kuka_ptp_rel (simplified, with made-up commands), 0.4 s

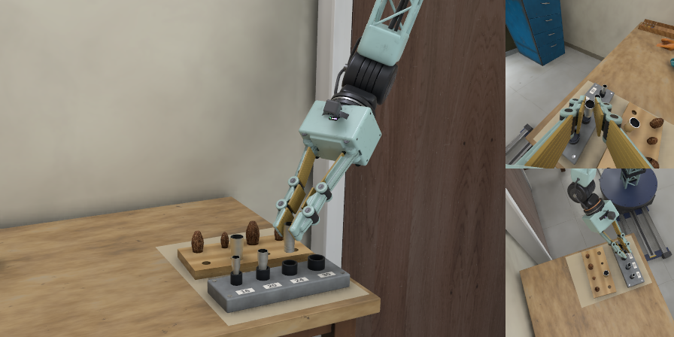R joints 48 53 109 -91 -46 -155, 753 -435 895, 67 33 -66, 44 -90 0, 20. Torso joints 166. Camera 1323 561 1311, -43 -86 -27, -90 44 1

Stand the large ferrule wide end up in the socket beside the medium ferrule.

PTP_REL {A1 -0.21, A2 0.60, A3 0.23, A4 1.00, A5 0.06, A6 -1.16}
GRIP(0.0)
